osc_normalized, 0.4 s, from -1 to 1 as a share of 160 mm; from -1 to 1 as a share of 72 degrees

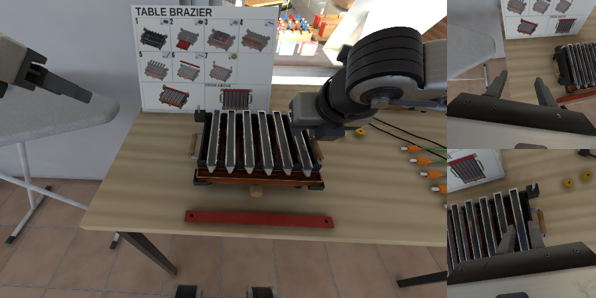R 420 -164 124, 48 -1 -88, -2 -100 0, 28. L 403 275 224, 53 -21 -82, -37 -93 0, 58. Base. Head 1 49. Camera 118 2 405, 66 1 -75, 2 -100 0

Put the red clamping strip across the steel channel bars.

[-0.014, -0.349, 0.365, 0.001, -0.038, 0.001, 0.50, -0.218, -0.548, 0.016, 0.005, 0.003, -0.214, -0.05, 0.000, 0.000, 0.000, 0.000, 0.000]
